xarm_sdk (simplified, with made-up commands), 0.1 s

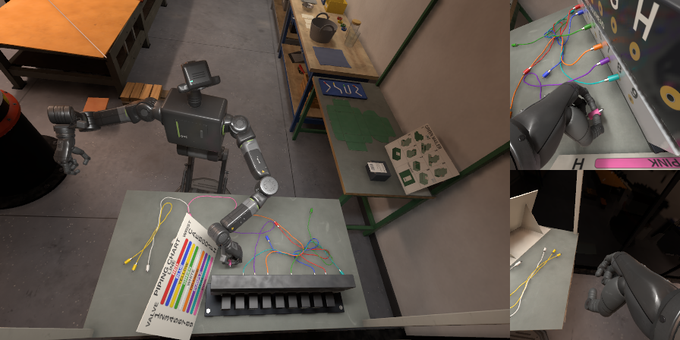R 371 -371 1163, 6 35 -93, 99 -17 0, 14, tips 18 26 106, 17 68 108, 6 44 74, -10 40 66, -22 40 59. L 581 301 894, 37 -16 -92, 20 -95 24, 2, tips 20 -34 106, 20 -57 108, 7 -45 62, -10 -44 55, -22 -42 50. Base. Camera 846 277 2057, -58 5 -81, -12 98 15
right.set_servo_cartesian([371.4, -370.8, 1163.3, 180.0, -21.0, 80.2])
right.set_gripper_position(128)
right.move_thumb(17.6, 26.2, 106.3)
right.move_index(17.5, 67.8, 107.5)
right.move_middle(6.3, 43.6, 74.1)
right.move_ring(-9.9, 40.1, 66.0)
right.move_little(-21.6, 39.6, 59.5)
left.set_servo_cartesian([581.2, 301.2, 894.4, 165.1, -18.7, 17.0])
left.set_gripper_position(19)
left.move_thumb(19.5, -33.6, 106.4)
left.move_index(19.6, -56.5, 108.0)
left.move_middle(6.6, -45.0, 61.9)
left.move_ring(-9.7, -43.5, 55.4)
left.move_little(-22.2, -41.7, 50.3)
base.move(0.0, 0.0, 0.0)

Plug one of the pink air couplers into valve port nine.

right.set_gripper_position(130)
right.move_thumb(17.2, 26.4, 106.8)
right.move_index(17.2, 67.5, 107.7)
right.move_middle(6.3, 43.9, 74.1)
right.move_ring(-10.0, 40.0, 66.0)
right.move_little(-21.3, 40.0, 58.7)
left.set_servo_cartesian([581.4, 301.2, 894.3, 165.1, -18.7, 17.0])
left.set_gripper_position(0)
left.move_thumb(20.1, -40.1, 104.2)
left.move_index(20.4, -49.5, 103.9)
left.move_middle(6.6, -45.0, 61.8)
left.move_ring(-9.8, -43.7, 55.3)
left.move_little(-21.8, -41.7, 50.8)
base.move(-0.2, -0.1, 0.0)
